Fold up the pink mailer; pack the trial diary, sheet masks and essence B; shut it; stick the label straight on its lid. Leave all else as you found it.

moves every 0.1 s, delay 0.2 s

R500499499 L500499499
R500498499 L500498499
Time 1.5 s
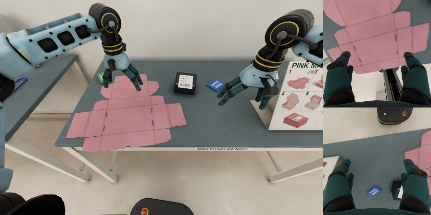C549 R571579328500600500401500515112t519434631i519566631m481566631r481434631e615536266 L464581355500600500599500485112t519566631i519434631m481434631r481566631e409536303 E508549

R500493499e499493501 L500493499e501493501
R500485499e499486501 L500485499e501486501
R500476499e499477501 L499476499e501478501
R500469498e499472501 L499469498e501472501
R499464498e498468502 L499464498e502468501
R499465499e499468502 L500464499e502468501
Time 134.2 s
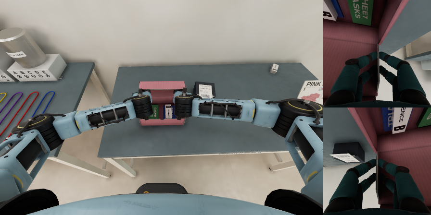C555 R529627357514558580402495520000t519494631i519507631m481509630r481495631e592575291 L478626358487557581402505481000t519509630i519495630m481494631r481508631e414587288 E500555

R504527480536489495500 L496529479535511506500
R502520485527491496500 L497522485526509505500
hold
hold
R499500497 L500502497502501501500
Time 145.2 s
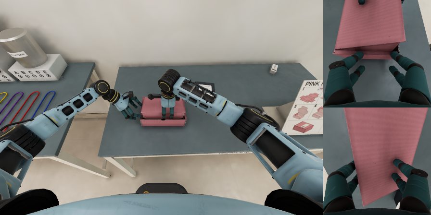C554 R510637347500599511501489599071t519456631i519543631m481543631r481456631e571586295 L469644349560580500500500400058t519537631i519463632m481463631r481537631e403585283 E500555

R501505497498500500500t500502500i500498500m500498500r500504500e501498501 Lt499501501i500501500
R501507490t500499500i500501500m500501500r500499500
R501509485t500496500i500503500m500503500r500496500 L503503498
R501511481t500495500i500504501m500504500r500494500 L501493498501501503500
R501511480498500500500t500488500i500510501m500511500r500488500 L493481497501502503500
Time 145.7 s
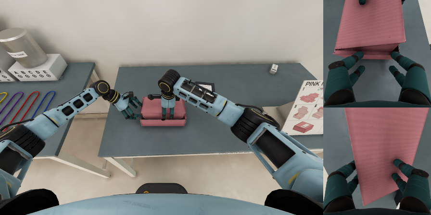C554 R510638346500599510502490599073t519456631i519545631m481545630r481456631e572586294 L470644349560580499500500400058t519537631i519463631m481463631r481537631e403585282 E500555

R500512479497500500500t500483500i500519500m500520500r500482500 L480467498
R501513481496500500500i500519499m500520499 L475465497501501501500
R500514485496500500500i500515498m500516498 L480475498t500499499i500499500
R500512491i500509498m500510498 Lt501499499
R501509496t500499500m500505499
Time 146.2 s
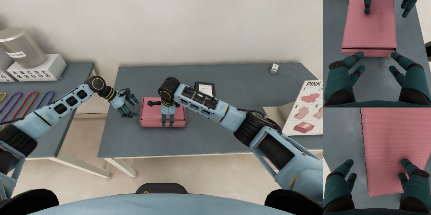C555 R510642338500600508502492600112t519437631i519566631m481566630r481438631e574589291 L464636348559581499498500400058t518538632i519464631m481463631r481537631e397581280 E500555

R501494497502500500500i500501500m500501500
R502474496509500500500i500497501m500496501
R501467495511500500500i500495502m500494502
R501472495509500500500i500493502m500493502 L501499498
Ri500494501m500494501
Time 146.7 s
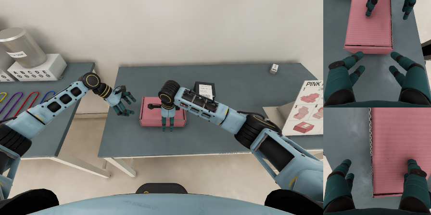C555 R510640336500599511502489599112t519436631i519571630m481571629r481435631e576589290 L463634348559581499498500400058t519537631i519463631m481463631r481537631e397581279 E500555

R501494497
R501498499
hold
hold
hold
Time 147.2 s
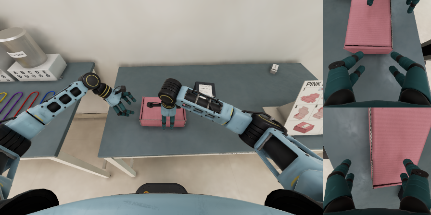C555 R510635336500599517502483599112t519436631i519564631m481564631r481435631e577589290 L463634348559581499498500400058t519537631i519463631m481463631r481537631e397581279 E500555

hold
R501500499
L501500499
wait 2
R511500502513500500500t500507500i500492500m500492500r500507500 L509497505500500501500t500493500i500507500m500507500r500493500
R521500506525500500500t500512500i500488500m500487500r500512500 L516494512t500488500i500512500m500512500r500488500
R529499508535500500500t500511500i500488500m500488500 L523491518501500502500t500488500i500512500m500512500r500488500e520497522
R533498510539500500500t500511500i500489500m500488500r500510500 L526490521501500503500t500488500i500512500m500512500r500488500
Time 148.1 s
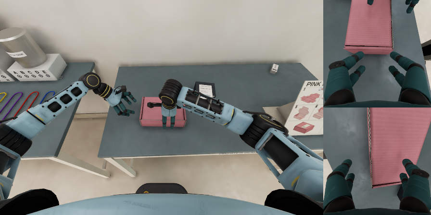C555 R513635337501596526502474596100t519442632i519558631m481558631r481441632e581589289 L465634349558581499498500400047t519531631i519468631m481468631r481532631e399581281 E500555

R533498510540500500500t500511500i500488500m500488500r500510500 L527490522t500499500i500502500m500502500r500498500
R532499510541500500500t500511500i500488500m500488500r500511500 L526491522501500503500t500495499i500509498m500508498r500492498
R532499510541500500500t500511500i500488500m500488500r500511500e534502472 L525491522t500496500i500505500m500504500r500495500
R533500511542500500500t500498500i500488500m500488500r500510500e529503472 L524491520501500503500i500505500
R534500512542500500500i500488500m500488500r500511500e524503474 L518493515m500503501
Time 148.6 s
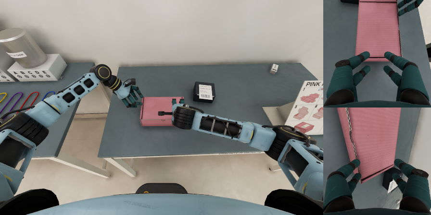C555 R525635342502570571502429570067t519458631i519542631m481541631r481456632e596591278 L474631357556583499498500400025t519521631i519480631m481479630r481521630e408580290 E500555

R537500514541500500500i500488500m500488500r500511500 Lt500495499i500509498m500508498r500492498
R544501517536502499500i500488500m500488500r500511500 Lt499500500i500501500m500500501r500499500
R552501521529504499500i500488500m500488500r500512500 Lt500501500m500500501
R558501524518506498500t500499500i500494500m500494500r500513500 Lm500498501
R563501527510508499500i500494500m500494500r500506500e516487494
